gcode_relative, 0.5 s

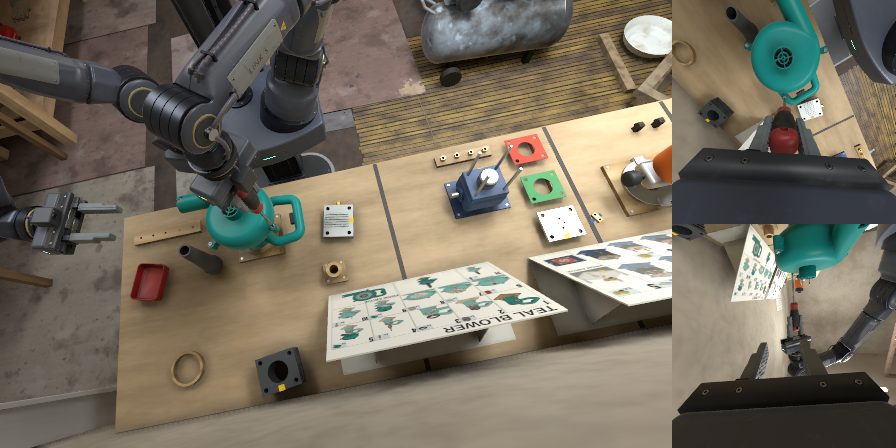R 405 -196 336, 18 98 -7, -98 18 -1, 45. L 417 74 343, 0 0 -100, -80 60 -1, 32. Base. Camera 714 242 888, -36 -3 -93, 19 98 -10

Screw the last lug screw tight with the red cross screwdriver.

T2 G91 G1 X-3.0 Y2.7 Z-0.2 A0.1 B0.0 C-60.1 S22.3
